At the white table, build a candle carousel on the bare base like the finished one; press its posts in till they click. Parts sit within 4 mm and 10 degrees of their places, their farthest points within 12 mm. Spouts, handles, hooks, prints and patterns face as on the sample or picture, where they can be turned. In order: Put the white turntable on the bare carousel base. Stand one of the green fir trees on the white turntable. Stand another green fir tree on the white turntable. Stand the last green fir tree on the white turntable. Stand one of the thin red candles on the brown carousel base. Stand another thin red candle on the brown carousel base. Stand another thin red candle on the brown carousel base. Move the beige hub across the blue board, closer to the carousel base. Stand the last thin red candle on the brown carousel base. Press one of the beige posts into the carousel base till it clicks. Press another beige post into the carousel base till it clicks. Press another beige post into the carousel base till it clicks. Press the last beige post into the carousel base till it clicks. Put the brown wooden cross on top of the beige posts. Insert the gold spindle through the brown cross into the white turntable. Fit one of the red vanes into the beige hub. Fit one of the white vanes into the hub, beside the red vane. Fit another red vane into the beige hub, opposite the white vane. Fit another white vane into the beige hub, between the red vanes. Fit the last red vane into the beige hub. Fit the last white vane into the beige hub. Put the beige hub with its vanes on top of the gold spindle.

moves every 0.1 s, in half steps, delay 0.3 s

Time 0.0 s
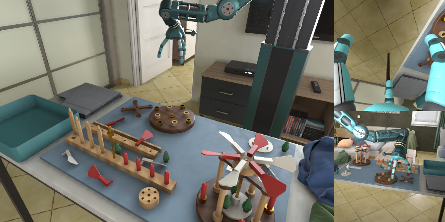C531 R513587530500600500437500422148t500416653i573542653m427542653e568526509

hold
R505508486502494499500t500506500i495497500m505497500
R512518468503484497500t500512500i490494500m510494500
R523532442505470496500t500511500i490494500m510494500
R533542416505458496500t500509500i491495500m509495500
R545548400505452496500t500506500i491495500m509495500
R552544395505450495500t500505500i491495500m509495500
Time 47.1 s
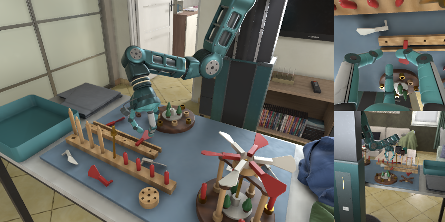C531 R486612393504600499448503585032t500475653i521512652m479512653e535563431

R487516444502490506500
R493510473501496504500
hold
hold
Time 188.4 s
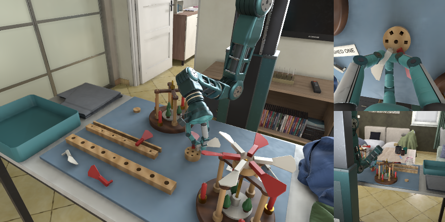C531 R534628400514597479471524593003t500482656i505503650m495503650e572601463

hold
Rt500525486
Rt500491496
Rt500489497
R499502498t500489496
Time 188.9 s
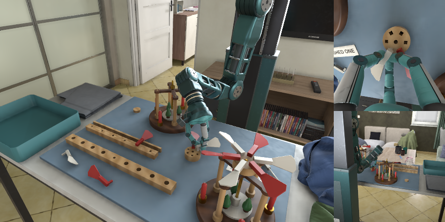C531 R534628400514597479472524593003t500482656i505503650m495503650e572601463

Rt500486497m533481467
Rt500491500
Rt500498501
Rt500504502
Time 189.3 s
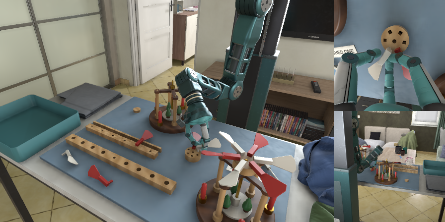C531 R534628400514597480472524593012t500468651i505503650m495503650e572601463

hold
Rt500503500
hold
hold
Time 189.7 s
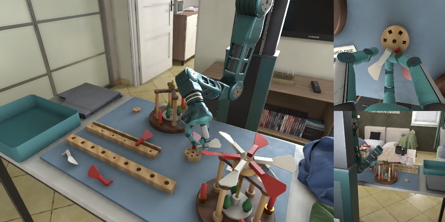C531 R534628400514597480472524593013t500467653i505503650m495503650e572601463

R501488502t500502500i476486480m524486480
R499478502t500505500i500500502m500500502
R499476502t500505500i501500502m499500502
R499480498502500501500t500505500
R497488490512498507500t500505500
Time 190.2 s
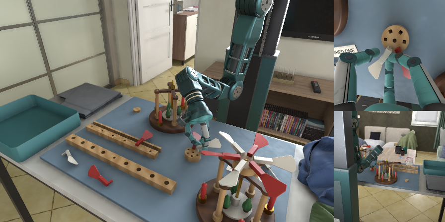C531 R534626400514597480472524593012t500470653i505503651m495503651e571601462

R497496480521496515500t500505500
R496500476526498520500t500505500
R496500476526498520500t500505500
R498500486518498512500t500505500
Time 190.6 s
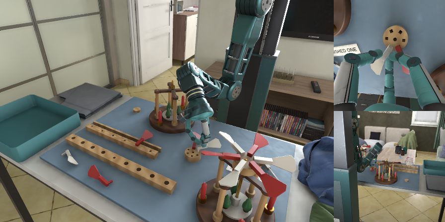C531 R533624399509599487469515594010t500477652i507504653m493504653e568600459

R498500494t500505500
Rt500505500i500500499m500500499
Rt500505500
Rt500505500
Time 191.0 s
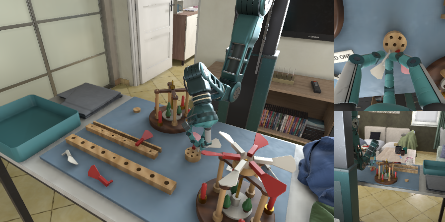C531 R533624396500600501468500595006t500483652i507504653m493504653e567599453

R502500499498504501500t500505500i501500500m499501500
R501502496498512501500t500505500
R501506496500514500500t500505500
R501514496
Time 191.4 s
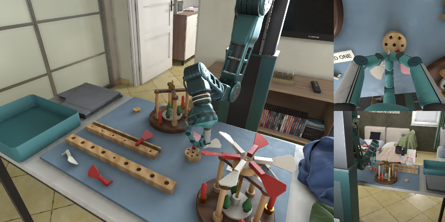C531 R533624396500600500469500595003t500489653i508504653m492505652e567599454

R499522498t500508496i490494494m510494495
R500528500t500513492i483490490m517490490
R501532502t500506496i492495496m508495496
R501534502t500502498i497498499m502499499
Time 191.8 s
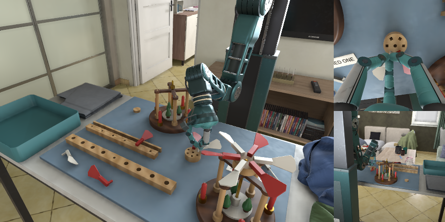C531 R533625395500600499475501597000t500493653i507504651m492504652e568599454

R501534502i498499499
hold
Ri498499500m502499500
Rt500503499
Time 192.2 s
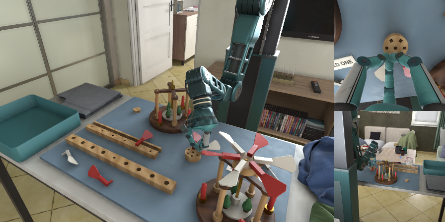C531 R532627395499600499475501597000t500492652i506503650m494504650e569600455

hold
R501520502501504498500i499499500m501499500
R501520502501512498500
R501520502502516499500t500502498
R502520501502514499500
R502520501502508499500i499500500m501500500
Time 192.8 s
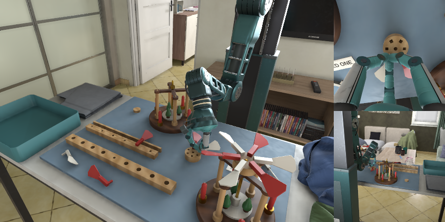C531 R532627395500600499477501597000t500492652i506503650m493504650e569600455

R502520501501504498500
hold
Ri500500501m500500501
hold
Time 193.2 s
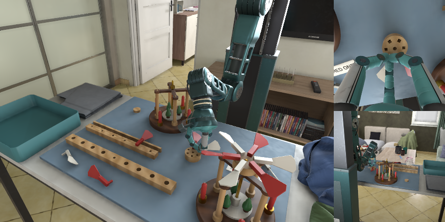C531 R532628395499600499485501599000t500491652i506503649m493504649e570600456

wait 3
R501504502
R498492501500498500500i501500501
R486486494500494500500
R476484488500490500500
R474490488502488499500t500499501i505503502m495503502
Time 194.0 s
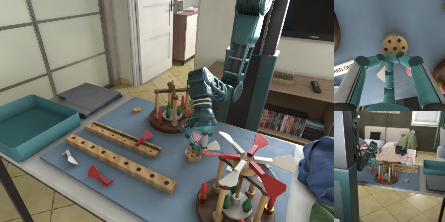C531 R532627395500600499485501599000t500492651i507504650m492504650e570600456

R479494491502490499500t500502501i502501502m498501502
R488496495
R495498497500498500500t500504500i499499500m501499500
Ri497498500m503498500
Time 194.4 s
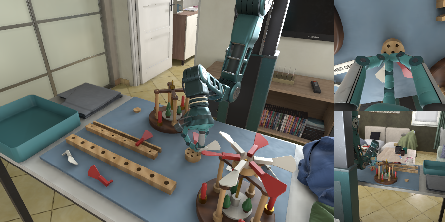C531 R528625393500600500478500598004t500491652i509505652m490506652e564598451

Rm503498500
Rt500499499i497498499m492505500
Rm490506499
Rm490506500
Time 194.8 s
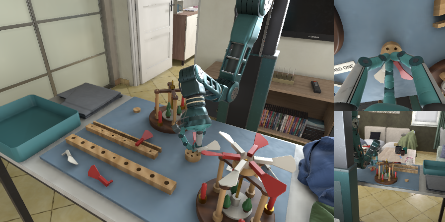C531 R527624392500600500477500597002t500494653i509505653m491505653e564598451

Ri498499498m487508501
Rm485508502
Ri498499499m485508502
Rm485508500
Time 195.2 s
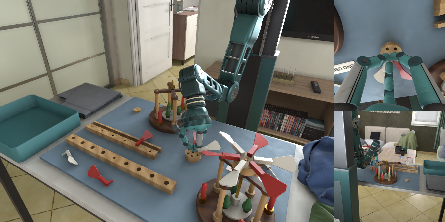C531 R527624392500600500477500597009t500492652i508505653m482511653e564598451

Rm486508499
Rt500501500m486508499
Rm488507499
hold
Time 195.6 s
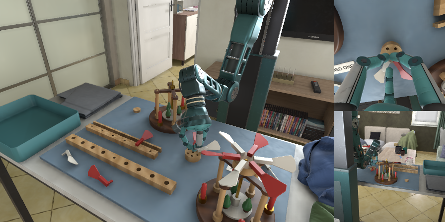C531 R527624392500600500477500597022t500493652i508505652m464521654e564598451

hold
Rt500501499m498501499
R500504500
R499516498500498500500
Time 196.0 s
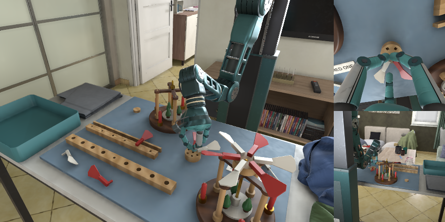C531 R527624392500600500477500597032t500493652i508505652m451528653e564598451

R501528498500496500500
R501528498
R500520500
R500516500
